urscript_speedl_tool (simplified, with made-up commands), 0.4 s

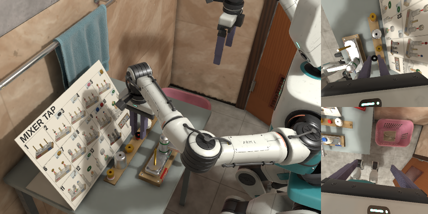R 267 673 1025, 0 100 0, 45 0 89, 128. L -39 840 753, -1 100 0, -88 -1 48, 24. Camera 942, 3 69 73, 100 -4 0

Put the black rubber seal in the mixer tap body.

right: speedl(in_tool([0.000, 0.000, 0.000, 0.00, 0.00, 0.00]), a=5)
right: rq_move(0)
left: speedl(in_tool([0.089, -0.157, -0.120, 0.00, -0.01, 0.34]), a=5)
left: rq_move(255)
